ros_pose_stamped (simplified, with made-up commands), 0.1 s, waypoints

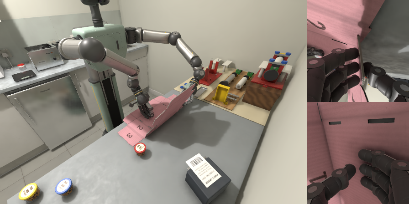R 533 -46 24, 62 -2 -78, -78 3 -62, 4, tips 0 -12 145, 23 10 147, 0 10 147, -23 10 147. L 637 158 51, -1 -78 -62, 97 15 -20, 1, tips 0 14 145, 23 -8 145, 0 -5 146, -23 -3 145. Base. Camera 1010 -502 613, -56 58 -59, 74 68 -4
right_pose: {position: {x: 0.5327, y: -0.0465, z: 0.0236}, orientation: {x: -0.655, y: 0.681, z: -0.236, w: 0.228}}
right_gripper: {position: 0.0044}
right_thumb: {thumb_x: 0.0000, thumb_y: -0.0121, thumb_z: 0.1450}
right_index: {index_x: 0.0230, index_y: 0.0100, index_z: 0.1467}
right_middle: {middle_x: 0.0000, middle_y: 0.0099, middle_z: 0.1468}
right_ring: {ring_x: -0.0230, ring_y: 0.0100, ring_z: 0.1468}
left_pose: {position: {x: 0.6371, y: 0.1584, z: 0.0513}, orientation: {x: 0.554, y: 0.711, z: -0.345, w: 0.262}}
left_gripper: {position: 0.0014}
left_thumb: {thumb_x: 0.0000, thumb_y: 0.0141, thumb_z: 0.1451}
left_index: {index_x: 0.0230, index_y: -0.0076, index_z: 0.1448}
left_middle: {middle_x: 0.0000, middle_y: -0.0050, middle_z: 0.1463}
left_ring: {ring_x: -0.0230, ring_y: -0.0027, ring_z: 0.1453}
base: {forward: 0.0000, left: 0.0000, turn_left: 0.000}

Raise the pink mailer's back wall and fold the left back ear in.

right_pose: {position: {x: 0.5318, y: -0.0476, z: 0.0113}, orientation: {x: -0.657, y: 0.680, z: -0.235, w: 0.225}}
right_gripper: {position: 0.0204}
right_thumb: {thumb_x: 0.0000, thumb_y: -0.0121, thumb_z: 0.1452}
right_index: {index_x: 0.0230, index_y: 0.0242, index_z: 0.1514}
right_middle: {middle_x: 0.0000, middle_y: 0.0259, middle_z: 0.1497}
right_ring: {ring_x: -0.0230, ring_y: 0.0263, ring_z: 0.1516}
left_pose: {position: {x: 0.6383, y: 0.1541, z: 0.0553}, orientation: {x: 0.445, y: 0.767, z: -0.392, w: 0.244}}
left_gripper: {position: 0.0229}
left_thumb: {thumb_x: 0.0000, thumb_y: 0.0253, thumb_z: 0.1441}
left_index: {index_x: 0.0230, index_y: -0.0222, index_z: 0.1459}
left_middle: {middle_x: 0.0000, middle_y: -0.0194, middle_z: 0.1460}
left_ring: {ring_x: -0.0230, ring_y: -0.0189, ring_z: 0.1459}
base: {forward: 0.0002, left: 0.0000, turn_left: 0.000}
